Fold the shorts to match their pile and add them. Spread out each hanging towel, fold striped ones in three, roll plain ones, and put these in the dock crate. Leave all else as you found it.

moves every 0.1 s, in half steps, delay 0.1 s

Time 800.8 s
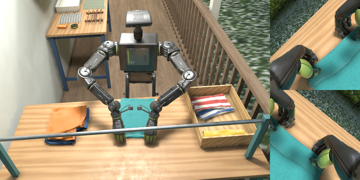C541 R474822504510599509514507401020t515528625i521562625m504563625r487562622l472566609e410743570 L512821502491599509524493597022t515473625i521436625m504436625r487437622l472434609e583749562

R497508505i500496500m500495500r500494500l501495500 L504508505502500499500i500504500m500505500r500506500l500505500
R497508505504500501500i500495500m500495500r500494500l500495500 L504508505t500501500i500504500m500505500r500506500l500505500
Ri500495500m500495500r500494500l500495500 L504508505502500499500i500504500m500505500r500506500l500505500
R498506507504500501500i500495500m500496500r500494500l500495500 L502508506504500499500i500504500m500505500r500506500l500505500
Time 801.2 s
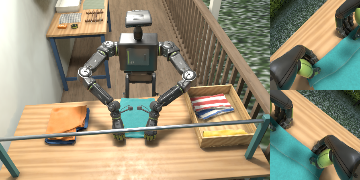C541 R473823505511599511514510401013t516529624i521557626m504557625r487556622l472560609e410743570 L512822503491599510524492597015t516471624i521440625m504442625r487444622l472440609e583748562

Ri500494500m500496501r500494499l500495500 Li500505500m500505500r500506499l500505500
Ri500494500m500496501r500494499l500495500 L501506504502500499500i500505500m500505500r500506499l500506500
R497506505502500499500i500494499m500496501l500495500 Li500505500m500505500l500506500
Ri500495498m500495500l500495500 Li500505500m500505500
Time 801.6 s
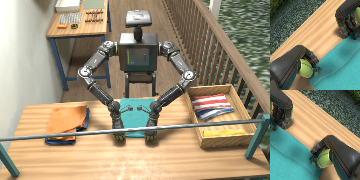C541 R473823505511599513514511402008t516528624i521551626m504551625r487548621l472553609e410743570 L512822503491599512524490597009t516471624i521446626m504448625r487452621l472447610e583748562

R497506505503500501500t499506499i499496498m500499499 Li500505499m500505500
Rt500515497i499493497m501498498 Li500506499
Rt501522494i498489496m501497498 Lt500493499i499503499m500501499
Rt501523493i499488495m501496498 Lt500484496i499506497m500503497
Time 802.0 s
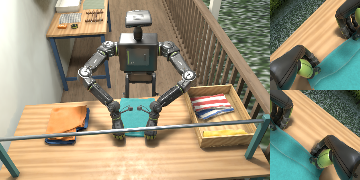C541 R473823505511598514514512402003t516530624i521548625m504549624r487547621l472549609e411743570 L512822503491599512524490597005t516472624i522451625m504453626r487453621l472450609e583748562

Rm500496498 Lt501476493i498510496m500505497
Rt501522492m500495498 Lt502476492i499511495m501506497
hold
Lt502478492i500512495m501507497
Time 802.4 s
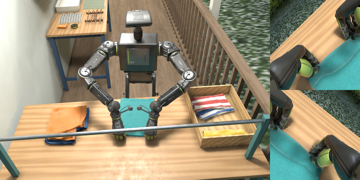C541 R473823505511598514514512402000t517532624i526546624m504547624r487547621l472549609e411743570 L512822503491599512524490597001t516468624i521451625m504452625r487453621l472451609e583748562

Rm500495498
hold
Rt500522492 Lt501477492
hold
